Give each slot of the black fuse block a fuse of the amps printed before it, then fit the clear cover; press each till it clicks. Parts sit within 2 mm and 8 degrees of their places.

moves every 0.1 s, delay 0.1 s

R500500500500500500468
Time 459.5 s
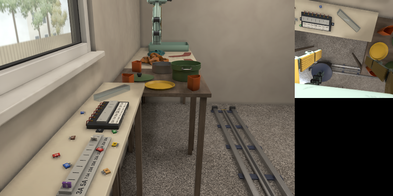C519 R510530530500600500506500600176e597387474

R500497499
R499493498500500500460
R493491486500498500460
R484493469500495500460
R477498454500492501460
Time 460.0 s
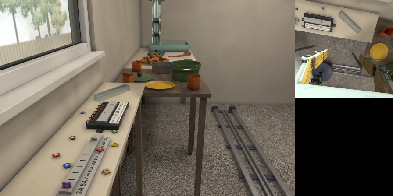C519 R507527524500600500503500600121e596386471

R473503447500491501460
R472506445500491501460
R471508444500491501460
R472508444499491501460
R472508444498491502464
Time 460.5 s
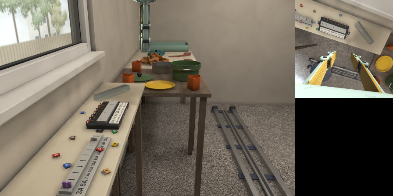C519 R494530495499600501486499599048e589385455

R471509445498491502500
R472509445499491502500
R472510445499491502500
R472510445498491502500
R472510446498491502500
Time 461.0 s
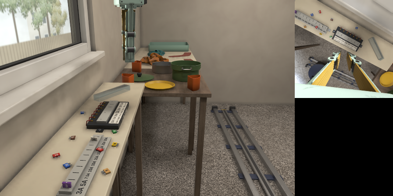C519 R480535465497600500470499595027e581388441

R472512445498491502500
R472513445498491502500
R472512446498491502500
R472514446498491502500
R472514445499491502500
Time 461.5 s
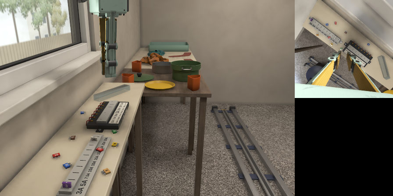C519 R467542435496600498455500589027e571396427

R473515446499491502500
R472517446498491502500
R472519447498491502500
R473522448498491502500
R475527450498492503500
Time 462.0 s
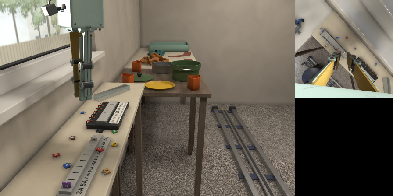C519 R454551406496600497440500580027e560408412

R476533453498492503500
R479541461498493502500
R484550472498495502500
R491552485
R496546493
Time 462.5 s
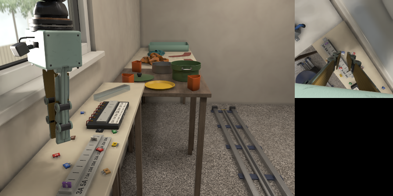C519 R445573387495600495432500574027e548426401

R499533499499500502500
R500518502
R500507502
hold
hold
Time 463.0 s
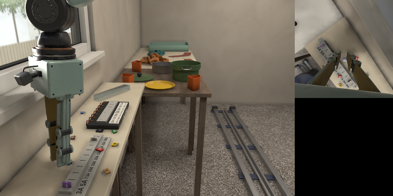C519 R445583387494600494432500574027e546430401

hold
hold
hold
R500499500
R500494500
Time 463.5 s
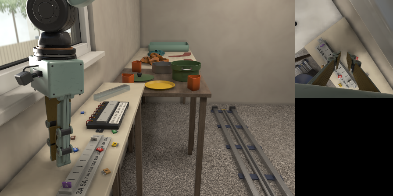C519 R445583387494600494432500574027e546430401

R501489504
R502487520498499502500
R503491538496498504500
R503500546496498504500
R503509541496499504500
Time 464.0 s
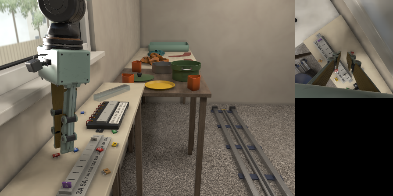C519 R445578400489599490431500572027e549424411

R502513524
R501510509
R500504500
hold
R500500500
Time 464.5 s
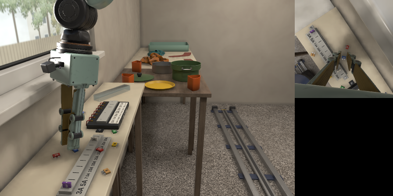C519 R446583406488598488431500572027e548425416

hold
hold
hold
R500506501500501500500
R500512502
R500513502
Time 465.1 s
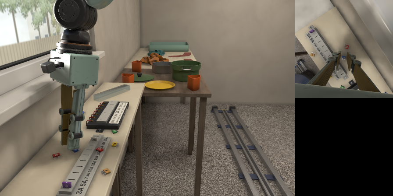C519 R446584406488599488431500573027e547427416

R500509501
R500505500
R500504500
R500503500500501500490
R500503500500501500490
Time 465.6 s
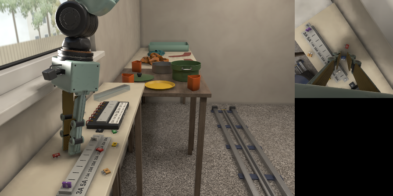C519 R445587407488599488431500573027e546428416

R500503499500500500490
R500503499500500500490
hold
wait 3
R500498500
R501492503499499501500
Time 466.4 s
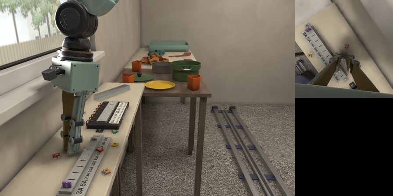C519 R445587407488599489432500573018e546428416

R505482516497496503500
R509475531494492506500
R511478542491490507500
R512486546490489507500
R513493547490488507500
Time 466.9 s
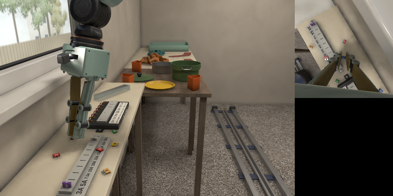C519 R449578420481596479424499565018e553419431

R513493549489488507500
R513493551489488507500
R514495555487487507500
R515496559486486508500
R515497562485485507500
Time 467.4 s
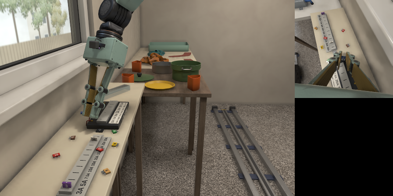C519 R455575447477587456411500546018e557423461

R514496561485485506500
R514498561484485505500
R514500560484485505500
R512502555485487504500
R511504549486488503500
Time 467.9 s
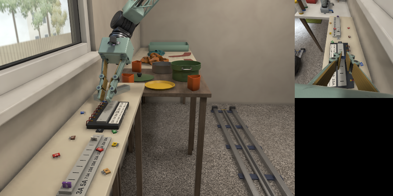C519 R461573479486570430402500520018e557450492

R509508537489491502500
R507513526492494502500
R504512513495497501500
R501509505
R500505500
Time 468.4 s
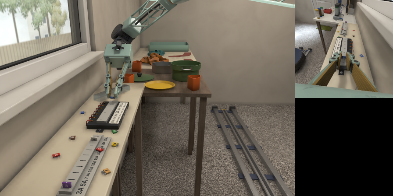C519 R463577494494559419400500507018e556474504

hold
R500501500
hold
hold
hold
R500502499
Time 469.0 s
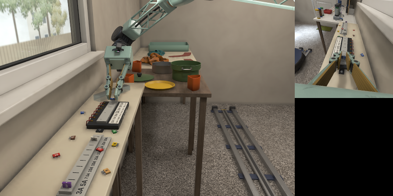C519 R463578494494559419400500508018e556474504

R500504499
R500505499
R500504500
R500502501
R500501502
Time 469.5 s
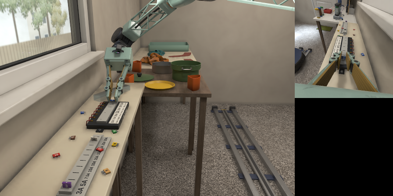C519 R463579494494559419400500508019e556475504

R500500504
R501499506
R501499507
R501499508
R501500508
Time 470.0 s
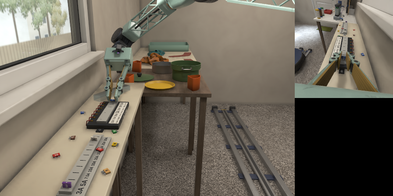C519 R463579494494558419400500507019e556476505

R501501508
hold
hold
hold
hold
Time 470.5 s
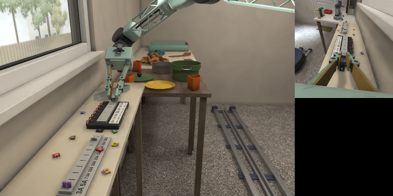C519 R464579497494558419400500508019e556477506

R500501501501500500490
R500502501
R500503500
R500504500
R500506500
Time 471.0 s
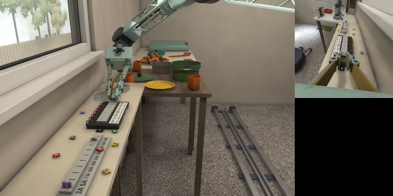C519 R464579497493559419400500508018e556477506

R500509500
R500511500
R500511500
hold
hold
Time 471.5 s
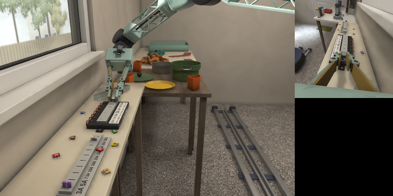C519 R464580497493558419400499508018e556479506

R500504499
R500501499501500499510
R500500499
hold
hold
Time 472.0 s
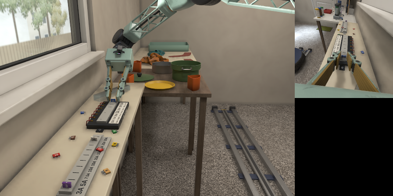C519 R464580497494558419400500508028e556478506

hold
hold
R500495499501500500500
R500491496502500500500
R501488485507500499500
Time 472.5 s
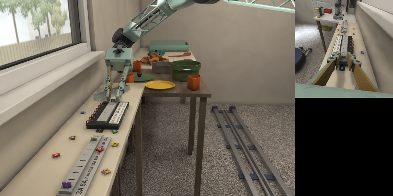C519 R464579496493559420400500508028e556475505

R501491474512499498500
R502490466516499498500
R502493463518501497500
R503494459519502497500
R503496456520504497500
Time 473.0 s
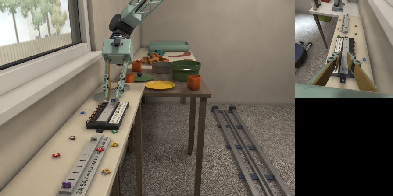C519 R465575479493577437401500510028e557443486

R503498453520510495500
R503498451519516494500
R503498452517521494500
R503499456515524494500
R501499463512525494500
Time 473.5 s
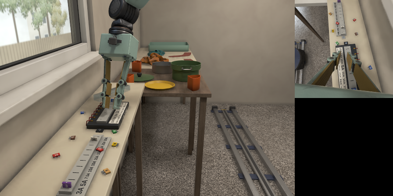C519 R468575454485593466409500541028e562414456

R500500470509524494500
R500500473507523494500
R500501475506522494500
R500501477505522494500
R500502479504523495500
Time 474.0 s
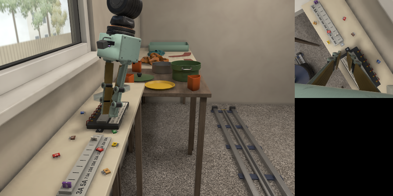C519 R469575440484598486434500575028e563407438

R500501479503523495500
R500501479502525495500
R500501479502526495500
R501501479502526495500
R500501479501528495500
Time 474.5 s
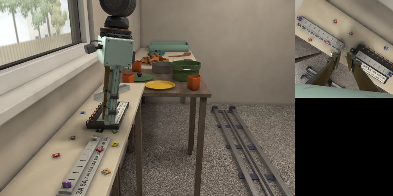C519 R469575429488599497474500597028e561407425

R501502480501529495500
R501502480500531496500
R501502479499533496500
R502501478499535497500
R502501478499537497500
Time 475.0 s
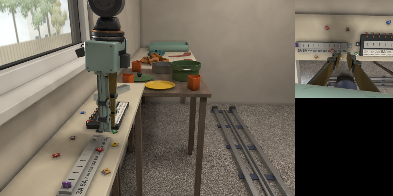C519 R470576418495600502532500595028e559409416

R502501478498538497500
R502502478498539498500
R504503478498539499500
R504502478498540499500
R504502479498540499500
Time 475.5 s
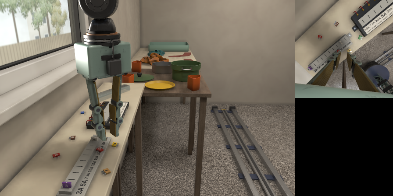C519 R472577406499600501587500550028e558411409

R504502480499539500500
R505502479499539500500
R504502479499539500500
R503502480499538500500
R504502480500538500500
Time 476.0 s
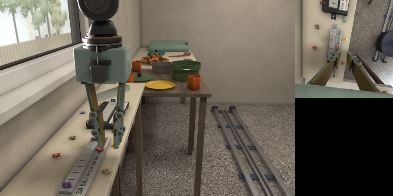C519 R475578395500600500598500480028e559410403

R504503480500539500500
R504504480500540500500
R503506482499536500500
R503508484499530500500
R502509490499521500500
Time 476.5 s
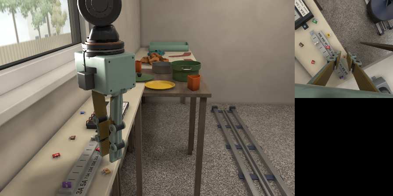C519 R477581386500600500565500424028e559411397

R501508495500511500500
R500505499
hold
R500500500
hold
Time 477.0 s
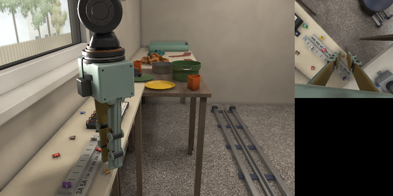C519 R477583384500600500557500418028e558413396

hold
R500504500499499500500
R500509500499498500500
R499512501500498500500
R500510501
R500507500
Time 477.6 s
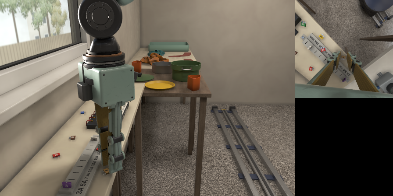C519 R477587384500600500559500419028e556415396

R500505500
hold
R500502500500500500490
R500502500500500500490
R500502500500500500490
hold
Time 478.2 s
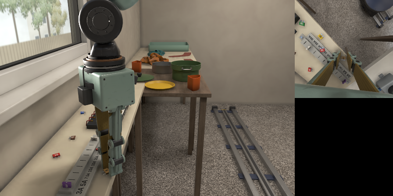C519 R477588384500600500559500419022e556416396

R500502500500500500493
hold
hold
hold
R500497500
R500491503501500499500
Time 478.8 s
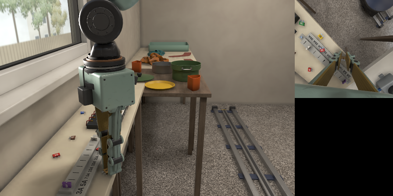C519 R477588384500600500559500419018e556415396

R498481515502496496500
R495476529505492493500
R492478543507488490500
R491485550510486489500
R491491553512485489500
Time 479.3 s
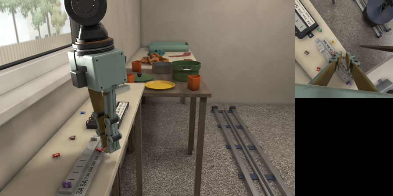C519 R474578400511599509571499430018e554417402

R491493554513485489500
R491493554514485490500
R492495554515485491500
R493495554516484492500
R492496554517484493500
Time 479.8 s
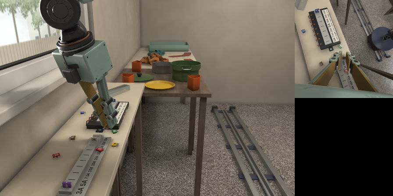C519 R469574428521592534587498451018e547428406

R492496554517484493500
R493497554517483494500
R493498553517483495500
R493499552518484496500
R494501549517485497500
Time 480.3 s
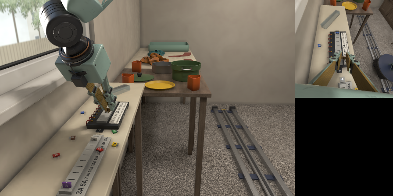C519 R464573456516577562597499476018e543435408

R495502544515486498500
R497506533512489499500
R498510522508492499500
R499509511
R499506503502498500500
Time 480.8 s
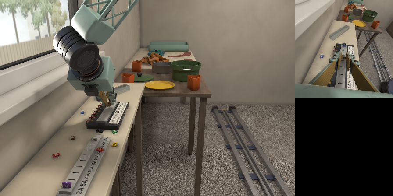C519 R462577472506565576600499492018e541439410

hold
R500501500
hold
hold
hold
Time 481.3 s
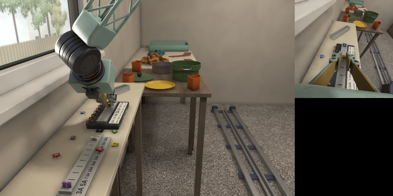C519 R462577472506564576600500493018e541439410

hold
R500502500
R500504501
R500505501
R500504500
R500502498
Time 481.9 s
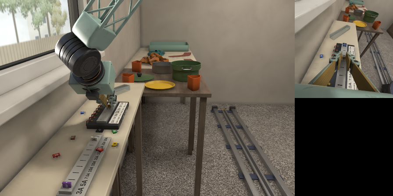C519 R462579472506564576600500493019e540441410

R500501497
R500500496
R499500495
R499499494
R499500493
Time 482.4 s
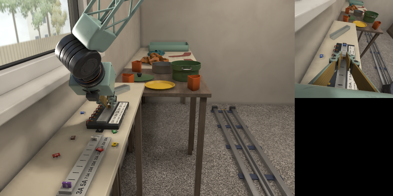C519 R462579471506564577600500493019e540441409

R499501493
R499501493
hold
R500501496499500500504
R500501498
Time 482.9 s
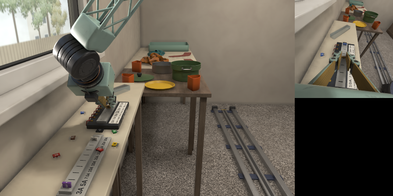C519 R461578469506564577600500493019e540441408

hold
hold
hold
R500502499499500500490
R500502500
R500503500
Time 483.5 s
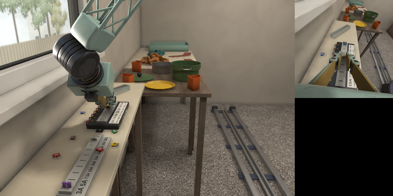C519 R461579469506564577600500493018e540441408

R500504500
R500507500
R500509500
R500510500
R500510500
